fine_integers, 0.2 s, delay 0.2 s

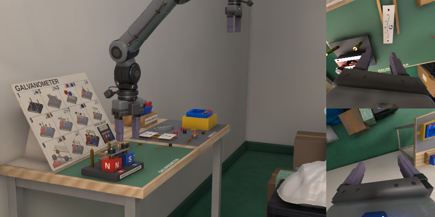R 392 -525 427, 0 0 -100, 0 100 0, 94. L 350 503 90, 0 0 -100, -34 -94 0, 54. Base. Camera -483 1720 452, 49 -85 -18, -87 -50 1
39221,-52538,42733,11,31416,-15,9400,34964,50261,9049,-30928,5438,-49,5400,0,0,0

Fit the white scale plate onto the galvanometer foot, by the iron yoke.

39213,-52544,42739,11,31415,-5,9400,36425,47380,5386,-31350,1975,-20,5421,7,14,-1
